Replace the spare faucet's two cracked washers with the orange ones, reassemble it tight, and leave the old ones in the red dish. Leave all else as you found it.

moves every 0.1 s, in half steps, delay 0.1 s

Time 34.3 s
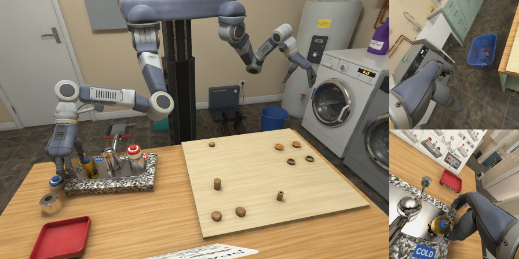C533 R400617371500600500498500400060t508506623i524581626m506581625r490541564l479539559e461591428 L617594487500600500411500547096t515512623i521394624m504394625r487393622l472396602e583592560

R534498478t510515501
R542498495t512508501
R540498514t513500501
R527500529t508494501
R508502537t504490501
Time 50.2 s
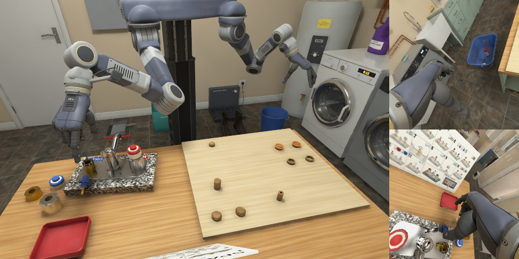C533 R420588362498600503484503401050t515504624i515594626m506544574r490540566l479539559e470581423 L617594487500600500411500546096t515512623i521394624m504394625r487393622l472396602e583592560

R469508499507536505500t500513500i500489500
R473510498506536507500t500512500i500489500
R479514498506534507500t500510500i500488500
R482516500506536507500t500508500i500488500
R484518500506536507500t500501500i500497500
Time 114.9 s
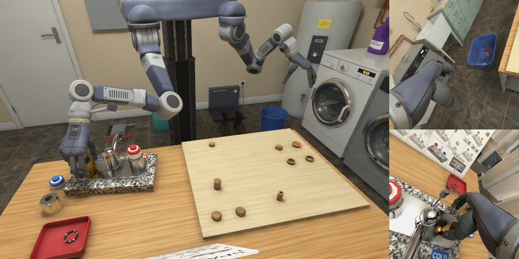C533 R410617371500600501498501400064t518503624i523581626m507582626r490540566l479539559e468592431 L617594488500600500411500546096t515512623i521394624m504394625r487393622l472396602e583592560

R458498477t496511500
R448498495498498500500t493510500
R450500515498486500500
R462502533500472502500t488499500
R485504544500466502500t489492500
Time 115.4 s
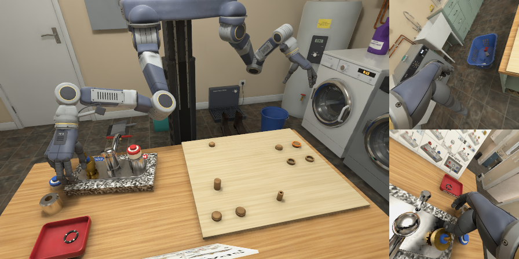C533 R401616367500600500504500400042t519524624i523581626m507582626r490540566l479539559e459590426 L617594487500600500411500546096t515512623i521394624m504394625r487393622l472396602e583592560

R507504548500466500500t492487501
R528500541500466500500t498487501e498510509
R534498531500466500500t501490500e504506507
R521500528500468498500t504494500
R500500529500470498500t506498500
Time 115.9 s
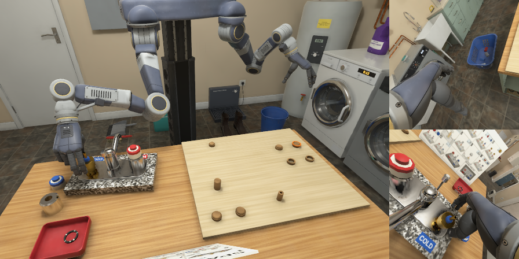C533 R405617378500600500535500407058t508508624i523581626m507582626r490540566l479539559e456593428 L617594487500600500411500547096t515512623i521394624m504394625r487393622l472396602e583592560

R492500520500482500500t505502501
R493498508500494500500t503504501
hold
hold
R500504500500490500500t501503500i500496500m500495500
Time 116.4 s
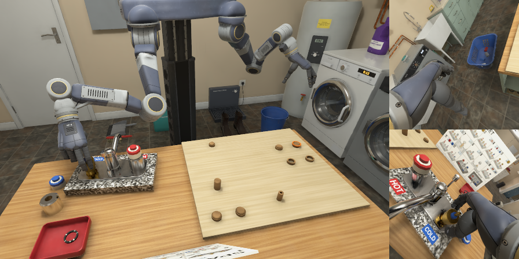C533 R405616381500600500546500411055t514511625i523581626m507582626r490540566l479539559e454593428 L617594487500600500411500546096t515512623i521394624m504394625r487393622l472396602e583592560

R498506500500480500500t501511500i500488500m500487500
R498506500500476500500i500488500m500487500
R500506500500478500500t500511500i500487500m500487500
R498504502502486500500t500501499i500499499m500498499
Rt500515496i499494498m500494497r500500499l500500499
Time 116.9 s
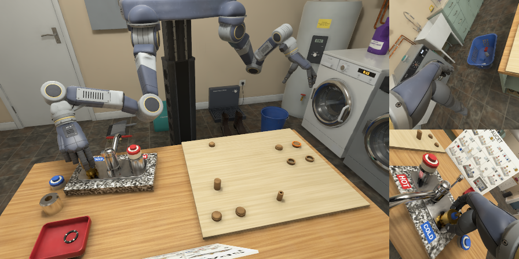C533 R405618380500600500561500420036t516518625i524570626m507570627r490540566l479539559e450592427 L617594487500600500411500546096t515512623i521394624m504394625r487393622l472396602e583592560

Rt501529491i498488496m499488494r500500497l500500497
Rt502537487i498482495m499483493
R498502502500506500500r500500497l501500497
R498502502500512500500i498480494m500481493r500500497
R498500502500516500500l501501498
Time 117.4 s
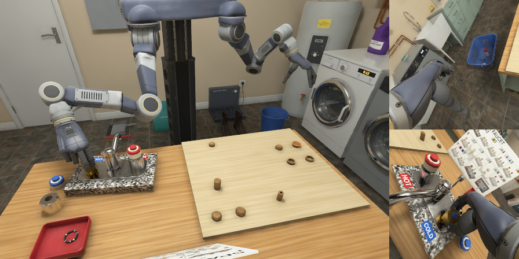C533 R405618380500600500559500419034t516522624i524570625m506570625r490540562l479539556e450593427 L617594487500600500411500546096t515512623i521394624m504394625r487393622l472396602e583592560

R498500500500518500500r500500497l500500498
R498502500500520500500
R498502500500522500500r500501497l500500498e521502503
R496502501500524500500
R496502501500524500500
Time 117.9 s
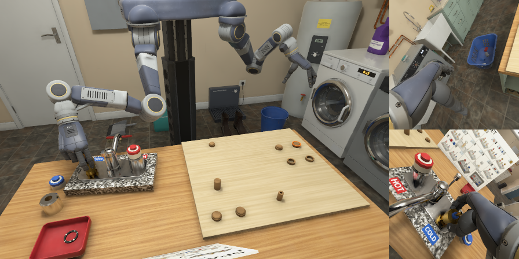C533 R405618380500600500544500410033t512521624i525569625m507571625r490540558l479540553e455594428 L617594488500600500411500546096t515512623i521394624m504394625r487393622l472396602e583592560

R494502501500522500500t509536488i497482495r500501499l500501499
R494500501500520500500
R494502501500520500500
R494502501500520500500t510536487r499501499l500501499
R494502501500518502500
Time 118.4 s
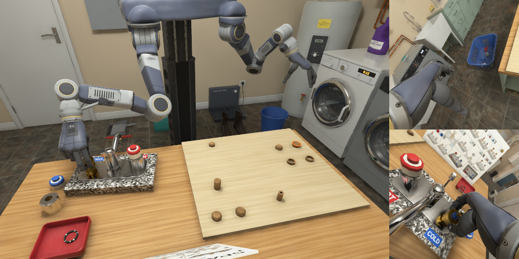C533 R405618380501600500527500404033t511522624i525568625m507571625r490542557l478541552e459595430 L617594487500600500411500546096t515512623i521394624m504394625r487393622l472396602e583592560

R494502501500518502500t511536487i496482494r500501499
R494502501500518500500
R494502501500516500500t512536487r500501500
hold
Rt513537487
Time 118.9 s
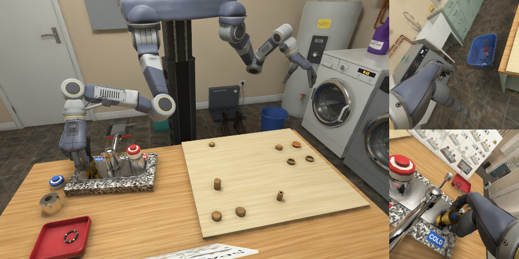C533 R405618380500600500514500401033t511521624i525568625m507571625r490543556l478542551e462595432 L617594487500600500411500546096t515512623i521394624m504394625r487393622l472396602e583592560

hold
Rt514537486
R494502501500504500500
R494502501500508500500
R495502503500512500500
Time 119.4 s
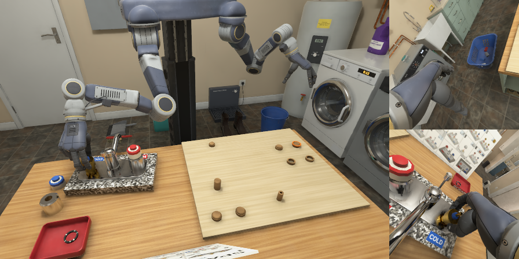C533 R405618380500600500513500401033t513521624i525569625m507571625r490543556l478542551e462595432 L617594487500600500411500546096t515512623i521394624m504394625r487393622l472396602e583592560

R495502503500512500500
R494502501500512500500t514536486m498480492
R494502501500514500500e513496501
R495502503500514500500
R497502503500514500500
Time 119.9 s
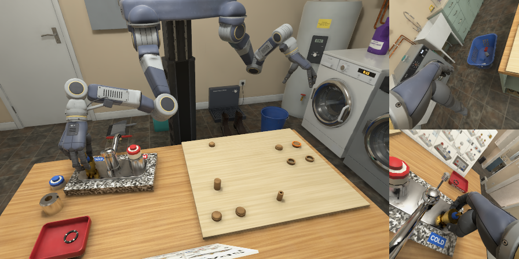C533 R405618380500600500505500400033t514522624i525569625m506570625r490543556l478542551e465595433 L617594487500600500411500546096t515512623i521394624m504394625r487393622l472396602e583592560

R495502503502514500500
hold
hold
R495502503500508500500
R495502503500514500500
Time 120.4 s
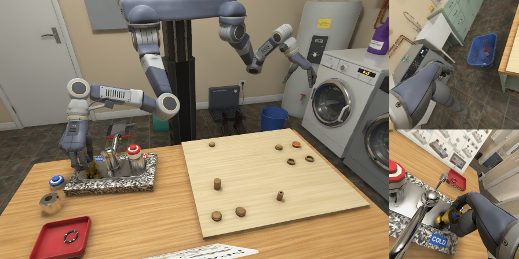C533 R405618380500600500499500400033t514522624i525569625m506571625r490543556l478542551e466595433 L617594487500600500411500546096t515512623i521394624m504394625r487393622l472396602e583592560

R495500503500516500500t514536486i496480493
R495502503500516500500
R495502503500514502500
R495500503502514502500
R495500503502512500500
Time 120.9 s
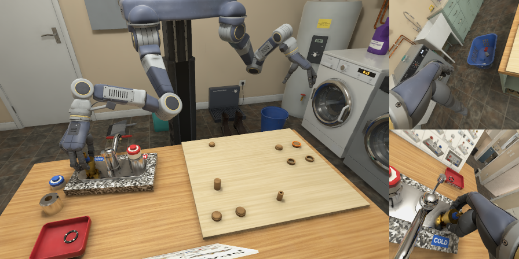C533 R405618380500600500490500401033t514522624i525569625m506571625r490543556l478542551e468596435 L617594487500600500411500546096t515512623i521394624m504394625r487393622l472396602e583592560

hold
hold
R493502504500508500500
R493502504500512500500
R493500504500516500500
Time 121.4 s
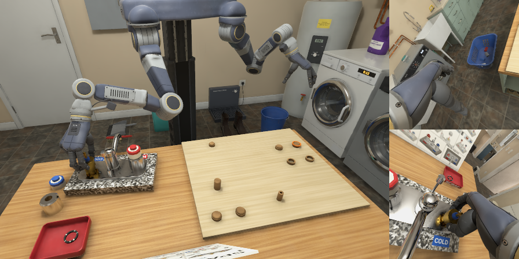C533 R405618380500600500486500401033t514521624i525568625m506571625r490543556l478542551e469596435 L617594487500600500411500546096t515512623i521394624m504394625r487393622l472396602e583592560

R493500504500516500500
hold
hold
R498500500500500500500
hold
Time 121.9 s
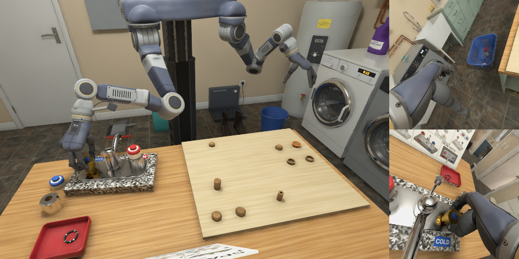C533 R405618380500600500482500402033t514521624i525568625m506571625r490543556l478542551e470596436 L617594487500600500411500546096t515512623i521394624m504394625r487393622l472396602e583592560

Rt515537486
R497500503
R498500500500500500500
hold
hold
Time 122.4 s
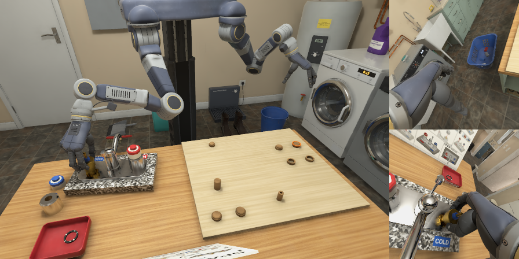C533 R405618380500600500485500401033t515521624i524568625m506570625r490543556l478542551e469596436 L617594487500600500411500547096t515512623i521394624m504394625r487393622l472396602e583592560

hold
Rt514536487i497482494m499482493
R497500503500508500500t507518496i498491498m500491497
R493500506500512500500t500499500i500501500m501500500
Rt500498500i500502500m500501500
R495502503500508500500t501497500i500502500m499502500
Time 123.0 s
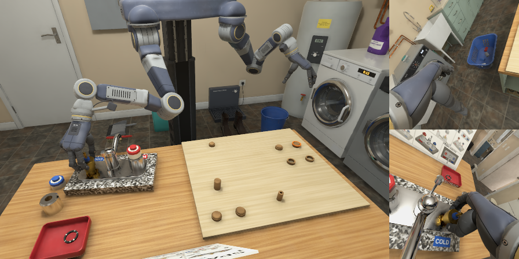C533 R405618380500600500481500402036t514520624i525570625m507572626r490543556l478542551e470596436 L617594487500600500411500546096t515512623i521394624m504394625r487393622l472396602e583592560

R497502503500504500500t501497500i499502500m499503500
R497496503t501493500i499508500m500508500r500499502l500499502
R498478502t500488500i499516500m500513500r500497504l500499503
R498458498500498500500t500491500m500510500r500498506l501498506
R493440487500496500500i500506500r500499504l500499504
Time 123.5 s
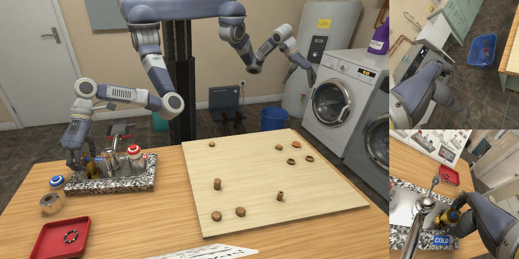C533 R404615381500600500479500402059t515509624i524584626m506583626r490541559l478541553e469594434 L617594487500600500411500546096t515512623i521394624m504394625r487393622l472396602e583592560

R486434472500492500500t500499500l500500503
R472458449500490500500i500498500r500500502l500500502e467454444
R462490429500488500500t500501500
R460520421500486500500r500500502
R458538421500486500500r500500502l501500501
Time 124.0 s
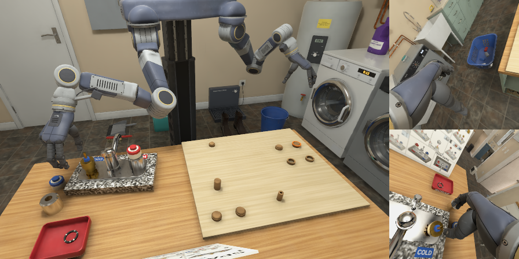C533 R398605367500600500488500401063t515507624i524586626m506586626r490540564l478540558e459584421 L617594487500600500411500547096t515512623i521394624m504394625r487393622l472396602e583592560

R461546425498488500500r500500502
R464546430498490500500
R474538446498494500500l500499501
R482526463498496500500
R492514481
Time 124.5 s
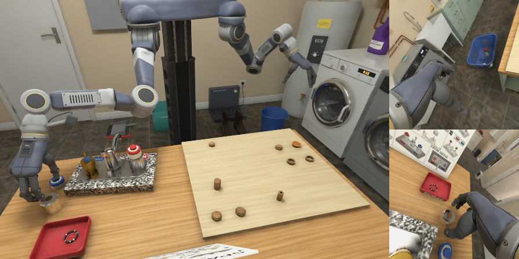C533 R389616350500600501497501400063t515508624i524586626m506586626r490540566l479539559e447580417 L617594487500600500411500546096t515512623i521394624m504394625r487393622l472396602e583592560

hold
hold
R500500502498500500500
hold
R500502502t500504500i500496500m500496500
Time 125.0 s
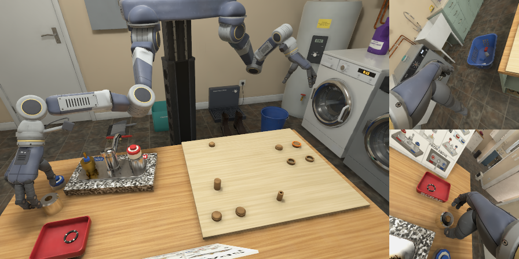C533 R388618348500600500498500400063t515508624i524586626m506586626r490540566l478539560e446580417 L617594487500600500411500546096t515512623i521394624m504394625r487393622l472396602e583592560

R499520504t500505500m500495500
R499538506t500505500i500495500m500495500e504510507
R499542506t500505500i500495500m500495500
R501532504t500504500i500495500m500495500
R498518502t500504500i500495500m500494500
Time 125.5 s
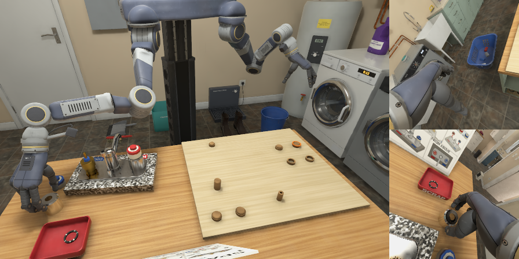C533 R388625349500600500498500400050t515514624i524579626m506579626r490540566l478539560e447583419 L617594487500600500411500546096t515512623i521394624m504394625r487393622l472396602e583592560

Rt500504500i500494500m500494500
Rt500499500i500494500m500499500
R500498502t500503500i499498500m500498499
Rt501511499i499497499m500495498r500500498l500501498
R500496502t501518497i499495498m500493497r500500497l501500497
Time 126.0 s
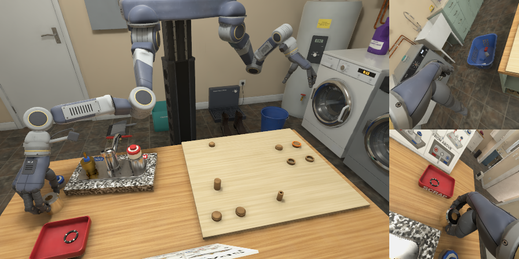C533 R388627349500600500498500400044t515515625i524574626m506575625r490540566l478539560e447583419 L617594487500600500411500546096t515512623i521394624m504394625r487393622l472396602e583592560

R501476506500498500500t501519497i499493499m500492498r500500497l501501497
R505454513i499491499m500491498r500500497l501501497
R516436533m500490498r500500497
R528426553i499490498r500500497l500500498
R533424564i499491498r500500497l500500498e542498503
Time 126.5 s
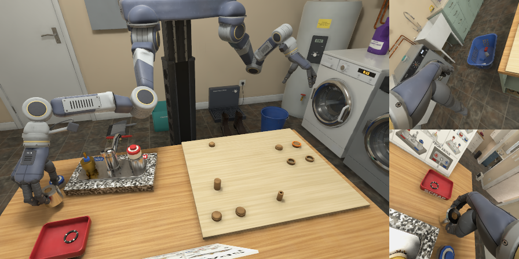C533 R390616353500600500499500400042t515517624i524574626m506574625r490540561l479540555e451583419 L617594487500600500411500546096t515512623i521394624m504394625r487393622l472396602e583592560

R536426570
R536428572r500501497l500501498
R536434572
R535448572502502498500
R533464566r499501499l500501499
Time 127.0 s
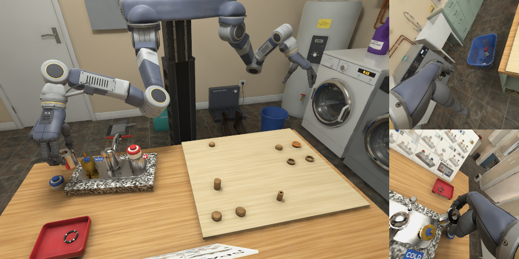C533 R400597372499600499498499400042t515517624i524574625m506574625r490541557l478541552e460583421 L617594487500600500411500546096t515512623i521394624m504394625r487393622l472396602e583592560

R523494548
R512518526e516512515
R502518510m500491498r500502499e510506508
hold
R498500502
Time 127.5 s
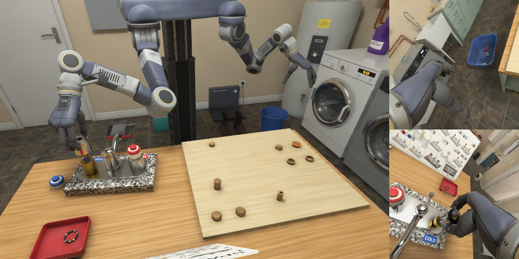C533 R405597380500600500498500400042t515517624i524574625m506574625r490543556l478542551e463585423 L617594487500600500411500546096t515512623i521394624m504394625r487393622l472396602e583592560

hold
hold
hold
R498510500500500502500
R498524498
R498534500
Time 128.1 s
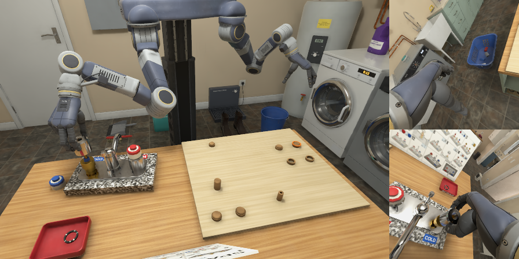C533 R405599380499600500498500400042t515517624i524574625m506574626r490543556l478542551e464587425 L617594487500600500411500546096t515512623i521394624m504394625r487393622l472396602e583592560

R498536502
R498530502
R498522502498500500500
R500516500
R500516500
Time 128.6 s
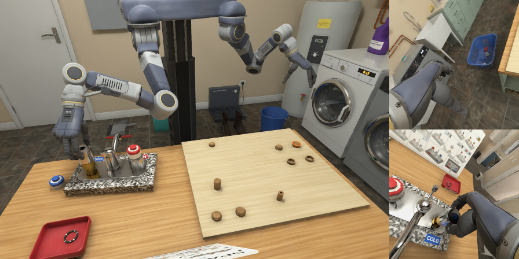C533 R404607380499600500498500400042t515517624i524574625m506574626r490543556l478542551e465591429 L617594487500600500411500546096t515512623i521394624m504394625r487393622l472396602e583592560

R498524502
R498532502
R498530502e507510513
R498524502e506506509
R500520500
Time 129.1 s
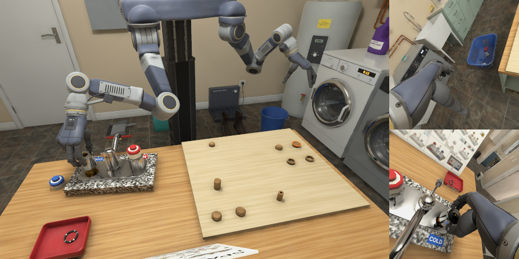C533 R404614380499600500498500400042t515517624i524574625m506574626r490543556l478542551e466594432 L617594487500600500411500546096t515512623i521394624m504394625r487393622l472396602e583592560

R500516500
R498508502
hold
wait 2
Rt501509499i500496500m500495499
R498502500500498500500t499500500i500499500m500499500
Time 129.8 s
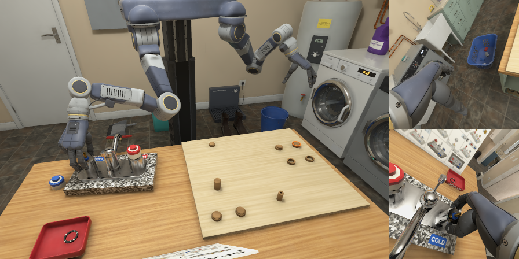C533 R405617380499600500498500400042t515517625i524574626m506574626r490543556l478542551e466595433 L617594487500600500411500546096t515512623i521394624m504394625r487393622l472396602e583592560

Rt500498500i500501500m500501500
R498502502500500500500t500498500i500503500m500503500
Rt500497500i500504500m500504500
R498496500t500494500i500508500m500508500r500499502l500499501
R498478500t500496500r500496504l501498505
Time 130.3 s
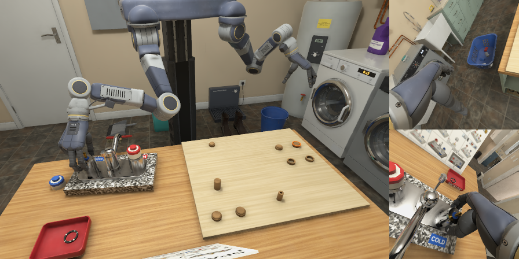C533 R404617380499600500498500400052t515512625i524579626m506580626r490543556l478542551e466595433 L617594487500600500411500546096t515512623i521394624m504394625r487393622l472396602e583592560

R496462501r500499505l500499503
R483462496r500499503l501498503
R462476488r500501504l501498503
R440506481
R424530474r500501503l500500502e446482471
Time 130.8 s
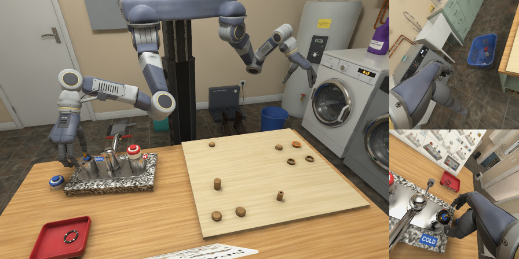C533 R397611378499600500498500400059t515510625i524583626m506584626r490541563l479538557e459590426 L617594487500600500411500546096t515512623i521394624m504394625r487393622l472396602e583592560

R418542473500500498500r500500502e443484474
R423544476l500500501e443488482
R441536482r500499501l500500501e457492489
R462524486r500499501
R482512494
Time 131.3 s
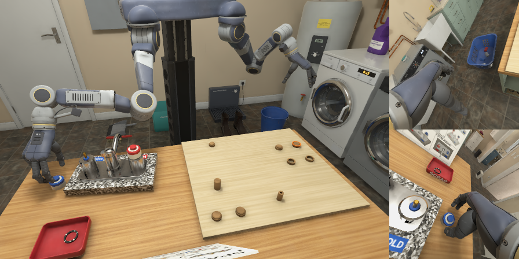C533 R380621371501600501498501400059t515510625i524583626m506584626r490541565l478539559e446587421 L617594487500600500411500546096t515512623i521394624m504394625r487393622l472396602e583592560

R494502499
hold
hold
R500522502t500504500i499496500m500495500
R501542504t500505500i499495500
R501544504i500495500m500494500
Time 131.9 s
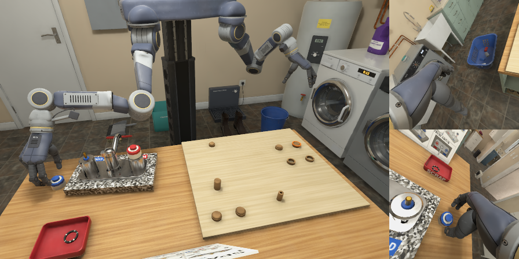C533 R379625371500600500498500400054t515512625i524581626m506581626r490540566l478539559e446589423 L617594487500600500411500546096t515512623i521394624m504394625r487393622l472396602e583592560

R500534502t500504500i500495500m500494500
R500520502t500504500i500495500m500494500
Rt500504500i500494500m500494500
Rt500504500i500494500m500494500
R498498500t500504500i500494500m500494500
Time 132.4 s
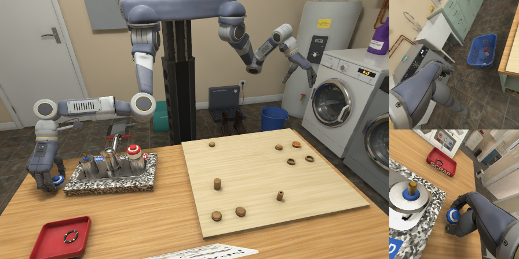C533 R379631371500600500498500400040t515518625i524573626m506572626r490540566l478539559e446591425 L617594487500600500411500546096t515512623i521394624m504394625r487393622l472396602e583592560

Rt500501499i500499499m500498499
Rt501515497i499494498m500494497r500500499l501501499
Rt503529493i499488497m500488495r500500497l501501498
Rt504538487i498482495m500483493l501501497
Rt503536488r500500497
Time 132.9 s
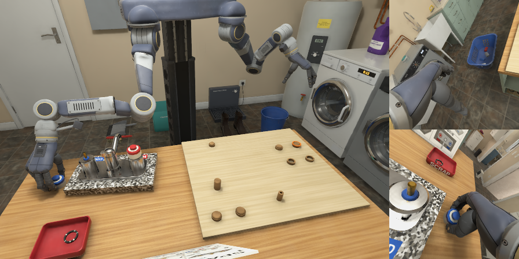C533 R379631371500600500498500400035t515520624i524571625m506570625r490540564l479540558e446591425 L617594487500600500411500546096t515512623i521394624m504394625r487393622l472396602e583592560

R500494502t503536488i497480495m499481493r500500497l500500498
R500478502r500500497l500500498
R503458503t504536487i498480494r500500497l500500498
R512436508e511482485
R525422511t504537487m500482493r500501497l500501498e519478484
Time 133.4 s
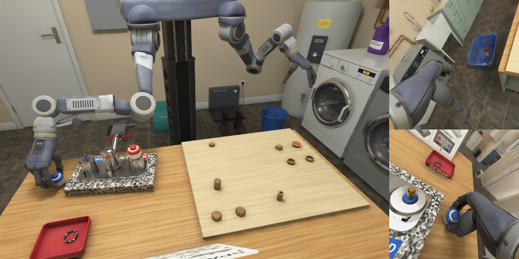C533 R379625372500600500498500400034t515520624i524570626m505569625r490540559l479540554e447588423 L617594487500600500411500546096t515512623i521394624m504394625r487393622l472396602e583592560

R540418516e528482488
R551424519e536488494
R561432523r500501499l500501498e541492499
R567438526
R567452526
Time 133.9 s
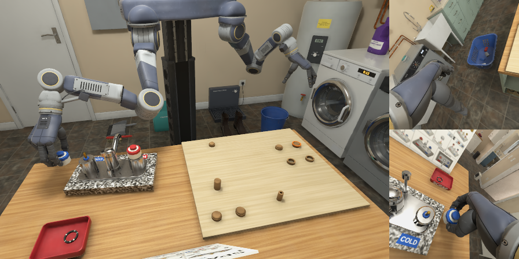C533 R393605376499600500498500400034t515520624i525570625m506569625r490542557l478541551e457586422 L617594487500600500411500546096t515512623i521394624m504394625r487393622l472396602e583592560

R562468523r499501499
R543494517
R521514512
R507516505
R500506502
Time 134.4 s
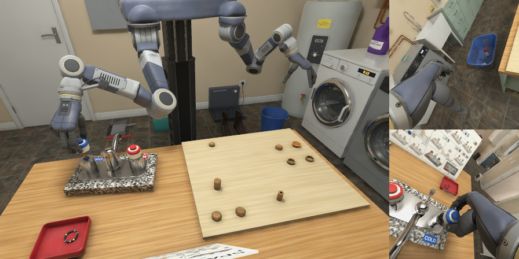C533 R405601381500600500498500400034t515520624i525570625m506569625r490543556l478542551e464589426 L617594487500600500411500546096t515512623i521394624m504394625r487393622l472396602e583592560

hold
hold
R498504500
R498510498
R498516498
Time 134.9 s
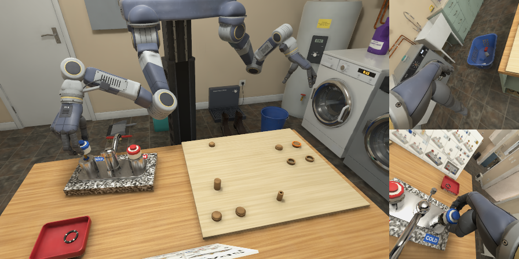C533 R404603380500600500498500400034t515520624i525570625m506569625r490543556l478542551e464589426 L617594487500600500411500546096t515512623i521394624m504394625r487393622l472396602e583592560

R500518500
R500520502
R498520502e508506508
R498520500e508504507
R498522500
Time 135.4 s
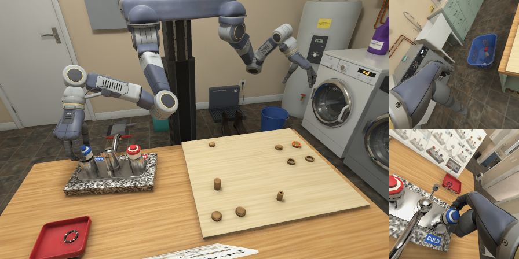C533 R405609380500600500498500400034t515520624i525570625m506569625r490543556l478542551e465591429 L617594487500600500411500546096t515512623i521394624m504394625r487393622l472396602e583592560

R498520502
R498526502t506537487i497481494m500483494
hold
Rt504537487i497482495m500482493
R498512500
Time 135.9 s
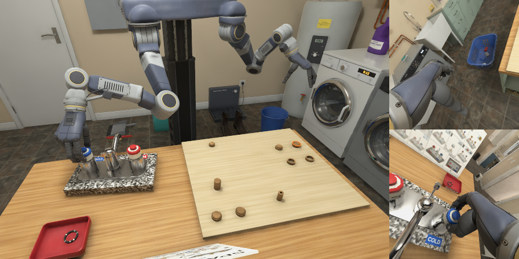C533 R405609380499600499498499400034t514520624i524569625m506569625r490543556l478542551e465592430 L617594488500600500411500546096t515512623i521394624m504394625r487393622l472396602e583592560

R498500502
R498496502
R498492502
R498492502
hold
